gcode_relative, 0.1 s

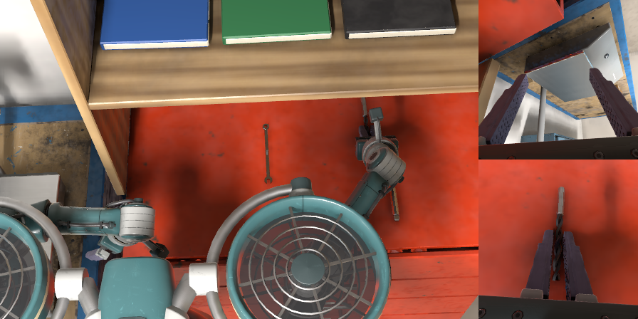R 573 -426 17, 74 0 -67, 0 -100 0, 12. L 331 128 70, 27 46 -85, -90 43 -5, 80. Camera -237 -190 1409, 48 3 -88, -3 -100 -5

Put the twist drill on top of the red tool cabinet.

T1 G91 G1 X0.0 Y0.0 Z0.0 A0.0 B0.0 C0.0 S0.4
